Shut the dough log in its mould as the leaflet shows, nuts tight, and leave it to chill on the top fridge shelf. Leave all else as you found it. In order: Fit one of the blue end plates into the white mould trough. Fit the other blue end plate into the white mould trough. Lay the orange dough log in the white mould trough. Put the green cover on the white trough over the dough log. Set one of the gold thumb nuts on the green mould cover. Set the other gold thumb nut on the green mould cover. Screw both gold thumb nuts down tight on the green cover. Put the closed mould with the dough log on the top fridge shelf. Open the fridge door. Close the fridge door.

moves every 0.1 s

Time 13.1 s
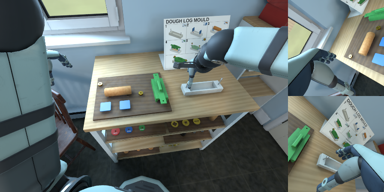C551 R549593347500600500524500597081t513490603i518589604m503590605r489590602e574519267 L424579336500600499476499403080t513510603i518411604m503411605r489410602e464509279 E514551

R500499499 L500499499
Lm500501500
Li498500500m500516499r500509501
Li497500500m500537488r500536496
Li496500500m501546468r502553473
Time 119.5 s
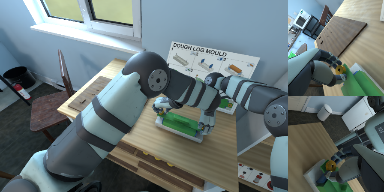C547 R564624317499600500475500403027t513518604i520558605m505558605r491534556e565546277 L519623338500600500591500459021t513480605i520445605m505445606r492466556e501539298 E524547

Rt500499500i500495500m500495500 Lt500499500i500501500m500501499
Ri500495500m500495500 Lt501491498i499501499m500503498r500500499
Ri500495500m500495500 Lt501485496i499504498m500505497r500500497
Ri500500499m500495500 Lt501482495i499506498m500507497
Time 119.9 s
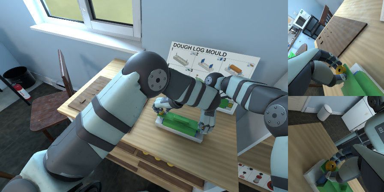C547 R565624317499600500475500403022t512517605i520553606m505552605r491534556e565546277 L519623338500600500591500459019t513479604i520446605m505446605r492466554e501539298 E524547

Rm500495500 Lt501484496i499507498m500508497r500500498
Rt500505499i500496499m500499499r500500499 Lt501485496r500500498
Rt501511498i499493499m500497498r500500498 Lr500500498
Rt501515497i499491499m500495497r500500497 Lr500500498
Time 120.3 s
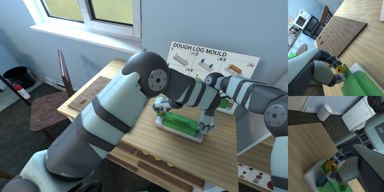C547 R565624317499600500475500403020t512518604i520552605m505550605r492534555e565546277 L519624338500600500591500459019t513478604i520447605m505446605r492466551e501539298 E524547

Rt501512498i499493499
Rt501511498i499493498r500500498 Lt500490498i499504499m500506498r500500498
Rr500500498
Rr500500498 Lr500499498
R499500499500501500500 L499499499500501500500e502498496
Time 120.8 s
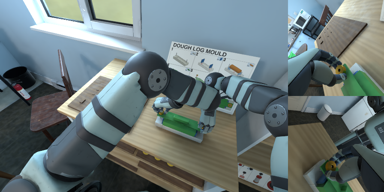C547 R565624317499600500475500403019t512519604i521551606m505550605r492534551e565546277 L519623338500600500591500459019t513478604i519446605m506446605r492466549e501539298 E524547

R499500499500510500500m500496498r500500498 L499499499500510500500e498491494
R500499499500522500500 L499499499500522500500r500499499
R500499499500537500500 L499499499500536500500
R499499499500549500500t503512498m499495498r500501498 L499499499501548501500
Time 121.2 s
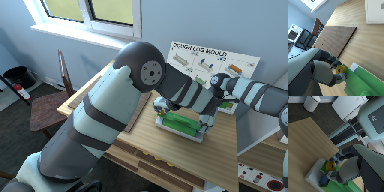C547 R564624317500600500446500416019t510519604i521551606m506551605r492534550e573545274 L519623338500600499574499432019t513479604i519447605m506446605r492464547e496532296 E524547

R500499499500553500500t505513497i498492497m499494497 L499499499501553501500t499487497i500505499
R500499499500555500500t505515496m499493497 L499499499500555500500t499485496m499506497
R500499499500555500500t506516496i498492497r500501499 L498499499500555500500t499484495i500506498m499507497
R500498499500555501500i498491497 L498499500500555500500i499507498
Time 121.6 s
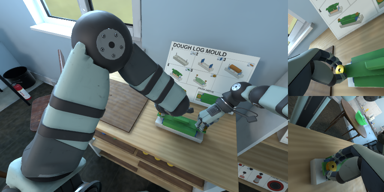C547 R564624318500600500402500480018t511520604i520551605m505550605r492535548e590540263 L520623338500600500503500400019t514478604i520446605m505446605r492464547e481522298 E524547

R500498498500555501500r500501499e533492464 L497499500500554501500
R500499498500553500500 L497499501501552501500e452497513
R500499499500552500500 L497499501501551500500e458501511
R500498499500551500500t502514496i498489496 L497499501500551500500
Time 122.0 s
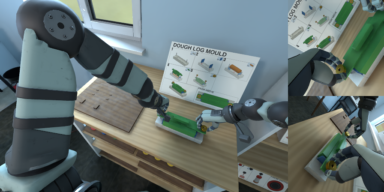C547 R564624318500600500412500547018t513520604i520552606m504550605r491536547e601536248 L520624338499600500438500421018t514477604i520446605m505446605r492464547e460520304 E524547

R500499499500551500500 L497499501500551500500
R499499499500554500500 L497499502500554500500t498487496m500508497
R499498499500554500500 L498499502500554500500
R499499499500552500500e471486519 L498499501500552500500
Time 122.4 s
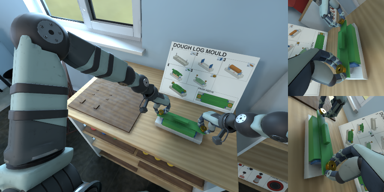C547 R565624317499600500479500598018t513520604i520552606m504550605r491536547e598530246 L520624338500600500400500495018t513477604i520446605m505446606r492464547e451528311 E524547

R499499499500550500500 L498499500500551500500
R499499499500550500500t501514497i499491497m500496499e452489532 L499499500500551501500
R499499499499551500500t502515496i499490496m500495498 L499499500500551501500
R499500499499552500500 L500499499500552500500
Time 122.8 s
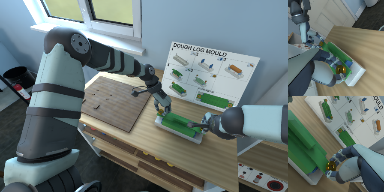C547 R565624317499600500550500586018t512519604i520551605m505550605r491536547e579526258 L519624338500600500424500565018t512477604i520446605m505446606r492464547e460535316 E524547

R499500499500555500500 L500499498500555500500
R499500499500556500500i498491497 L500499498501555501500
R498500499499551500500 L501499498501550501500
R498500498499537500500 L501499498500536501500
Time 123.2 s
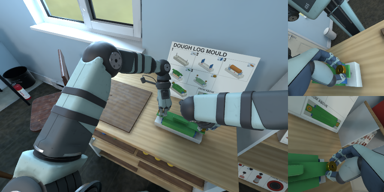C547 R565624317500600501594500534018t511519604i520551605m505550605r491536547e560531269 L519624338500600500484500599018t512478604i520447605m505446605r492464547e476544317 E524547

R498500498500525501500e482511510 L501499498500524501500
R498500499500520501500 L501499497501519500500
R498500499499519501500e482508506 L501499497501518500500
R498500499499518501500 L501499498500518500500
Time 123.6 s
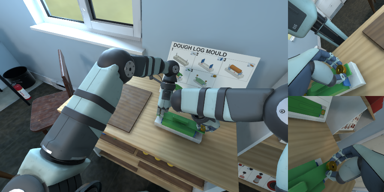C547 R565624317500600501600500492018t511520604i520551605m504550605r491536547e553535272 L519624338500600500525500597018t513478604i520447605m505447605r492464547e483546315 E524547

R498500499500519501500 L501499498500519500500
R499500500500523501500 L502499498500522500500
R499500500499522501500 L502499498501522500500
R498500499499513501500e495515508 L501499498501513500500
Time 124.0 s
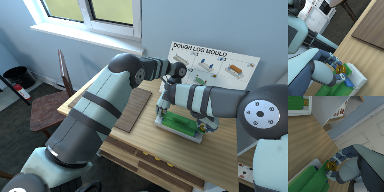C547 R565624317501600500593499462018t511520604i520551605m504551605r491536547e548540275 L519624338500600500554500584018t513478604i520447605m505447605r492464547e489548313 E524547

L501498497
R498500499t504514497i498488496
hold
R498500499500500502500t502509498i499492497m500496498 Lt499490498i499505499m500504499
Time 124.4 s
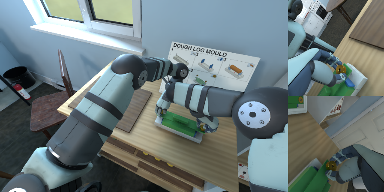C547 R565624317501600500591499459018t512520604i520552606m504551605r491536547e548542276 L519624338500600500557500582018t513478604i520447605m505447605r492464547e490548312 E524547

Rt500502500i500498500m500499500 Lt500498500i500501500m500501500
Rt499499500i499500500m500501500 Lt500501500i500499500m500499500
Ri499500500
R499500499500499501500t500499499i499500499 Lt499501500i500499500
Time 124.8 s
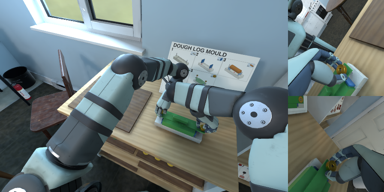C547 R565624317500600500591500458022t512519604i520554606m504553606r491536547e549542276 L519624338500600500557500582022t513480604i521445606m505445606r492464547e490548312 E524547

Ri500500499m500501499 Lm500499500
R499500499500496500500t500496500i500503500m500503500 L499500499500495500500t500504500i500497500m500496500
R499500499500486500500t500494501i500509500m500510500r500499503e499489494 L499500499500485500500t500505500i499492500m500492500r500501503
R499500499500474500500t501496501i500510500m500511500r500499504 L499500499500473500500t500503500r500502505
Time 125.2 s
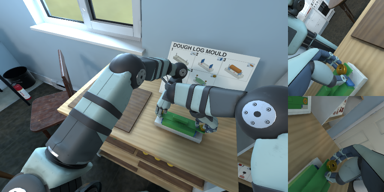C547 R564624318500600500595500467029t512516604i520558606m504557606r492536547e548539275 L519624338500600500549500587029t513483605i520441606m505441606r492465548e488548313 E524547

R500499498500460500500t501499500i500505499m501506499r500499504 L499499498500460500500i500497500r500502505
R500499498500450500500t501502500m501501500r500499505e525474481 L499499498500450499500r500501505
R500499498501447501500i500499500r500499504 L500499499500446499500t500499500
R500499498501446501500i500499500r500499503 L500499499500445499500
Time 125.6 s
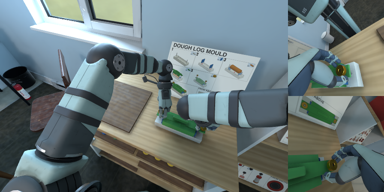C547 R565624317500600500594500535035t513515604i520563605m505563605r492534554e558528267 L520624338500600500482500598033t513484605i520438606m505437606r492467554e474543317 E524547

R501498499501446500500r500500502 L500499499500446500500
R501498499501446500500 L500498499500447500500e460481496
R501499499501447500500 L500499500500446499500
R501500499501448500500e541497474 L500499499501448499500
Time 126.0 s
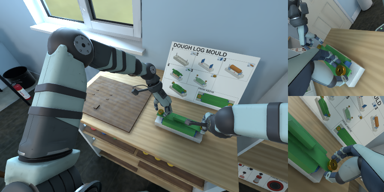C547 R564624317500600500541500591034t513516604i520562605m505562605r492534555e577523256 L520623338500600499417500555033t513483605i520438606m505437606r492466555e457534316 E524547

R502499499501448500500e531498477 L500499499501448499500
R501497500501447500500 L500499500500448499500
R501498500501446500500 L500499500500447499500
R502500500500445500500 L501499500500446500500
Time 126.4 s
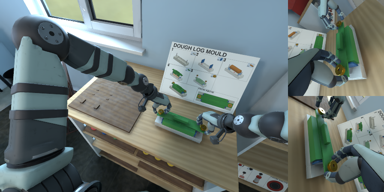C547 R564624318500600500464500593034t513516604i520562605m505562605r492534555e591525248 L520624338500600499402500480033t513483605i520438606m505437606r492466555e450527310 E524547

R503500500500446500500 L501499500501447500500
R502500499500448500500 L501499500501448499500e532489488
R501500499500449500500 L500499499501448499500e538496491
R499500499500449500500 L500499499500449499500
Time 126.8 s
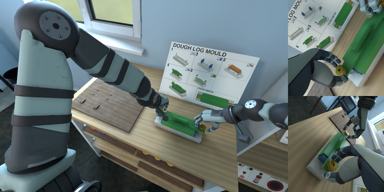C547 R564624318500600500413500549034t513516604i520562605m505562605r492534555e593533254 L519624339500600500437500423033t513483605i520438606m505437606r492466555e462521305 E524547

R499500499500449500500 L501499499500449499500
R500500498500448500500 L501499499500447500500
R500500498500446499500 L501500499500445500500
R499500499500446499500 L500501499500445500500
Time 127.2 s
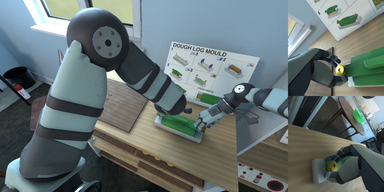C547 R565624318500600501406500465034t513516604i520562605m505562605r492534555e585541267 L519623339500600500518500402033t513483605i520438606m505437606r492466555e484523297 E524547

R498500499500445500500 L499500498500444499500
R498500499500445500500 L499500498500445499500
R498500499500453499500e468511517 L500500498500453500500
R499499498500465499500 L500500498500465500500
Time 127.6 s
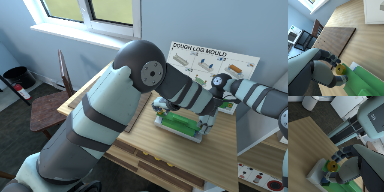C547 R564624318499600501458500409034t513516604i520562605m505562605r492534555e571548276 L519623338500600500582500443033t513483605i520438606m505437606r492466555e499534295 E524547

R499498498500480500500 L499499498500479500500
R499499498500492500500
L499500499500499500500
hold
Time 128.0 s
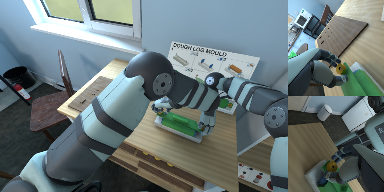C547 R564624317499600500476500403034t513516604i520562605m505562605r492534555e567548277 L519623338500600500592500460033t513483605i520438606m505437606r492466555e502538295 E524547

Rm500499500 Lt500499500i499503500m500501500
R498500499t500504500i500497500m500495500 L499500500t500496500i499506500m500505500
R497500500500500499500i500496500m500495500 L498500501t500495500i500507500m500506500
R497500500t500504500i500496500m500494500 L498500502t500495500i500507500m500506500
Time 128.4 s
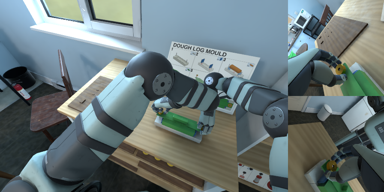C547 R564624318500600500475500403027t513519604i520559605m505558605r492534555e567549277 L519624339500600500591500459023t513479605i520443606m505442606r492466555e502538296 E524547

Rt500504500i500496500m500494500 Lt500496500i500501499m501506499
Rt500504500i500496500m500494500 Lt500498500m501506499
Rt500499500i500496500m500494499 Lt500496499i500505499m500502499
Ri500496500m500499499 Lt501491498i499508499m499504498r500499498
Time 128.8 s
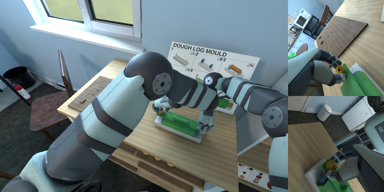C547 R564624318500600500475500403022t513519605i520555605m506553606r492534555e567549278 L519624339500600500591500459020t513478605i520446605m505445606r492466555e502538296 E524547

Ri500496500 Lt501492498i499506499r500500497
Rt500503500i499500500m500498499 Lt501491498i499506499
Rt500509498i499498499m500494498r500500499 Lt501490497i499506498m500505498r500500498
Rt500513497i499496498m499493497r500500497 Lt501489497r500500498
Ri500495499m499493498 Li499507498r500500498
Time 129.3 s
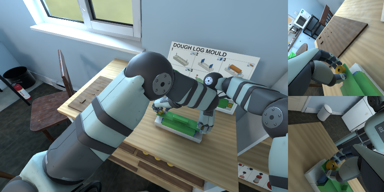C547 R564624318500600500475500403020t513521604i520554605m505553605r492534554e567549278 L519624339500600500591500459018t513477604i520447605m505445605r492466551e502538296 E524547

Rt500510498r500500498 Lt501489497r500500498
Ri499495499r500500498 Lr500500498
Rr500500498 Lt501488497r500499498
Rr500500498 Lm500506498
L499499498i499508498r500499499
Rr500500498 Lr500499499
Lt502487497
Lt502487496r500499499
